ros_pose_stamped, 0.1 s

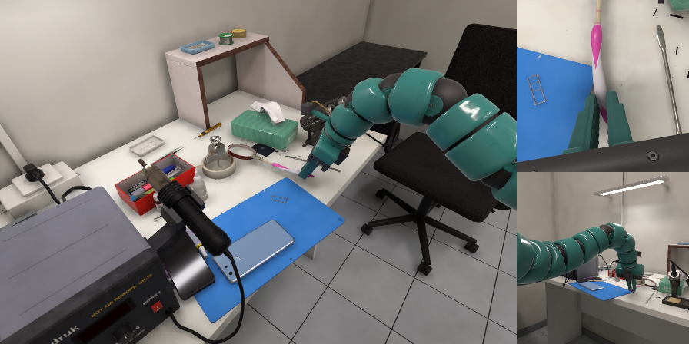R 592 302 35, 22 39 -89, 87 -50 0, 10. Camera 75 454 472, 77 -6 -64, -9 -100 -2
pose: {position: {x: 0.5924, y: 0.3019, z: 0.0354}, orientation: {x: -0.841, y: -0.489, z: -0.199, w: 0.114}}
gripper: {position: 0.0100}

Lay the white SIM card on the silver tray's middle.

pose: {position: {x: 0.6192, y: 0.3044, z: 0.0377}, orientation: {x: -0.843, y: -0.486, z: -0.203, w: 0.112}}
gripper: {position: 0.0073}
